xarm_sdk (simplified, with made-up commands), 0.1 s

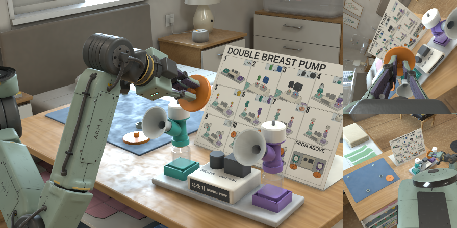R 655 -111 275, 66 55 -52, -2 -68 -74, 13. Base. Camera 479 -1175 634, 12 93 -35, 99 -15 -5
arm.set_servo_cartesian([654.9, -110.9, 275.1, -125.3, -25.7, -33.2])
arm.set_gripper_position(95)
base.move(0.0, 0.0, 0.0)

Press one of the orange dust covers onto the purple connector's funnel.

arm.set_servo_cartesian([671.7, -164.3, 271.1, -120.3, -27.2, -35.9])
arm.set_gripper_position(47)
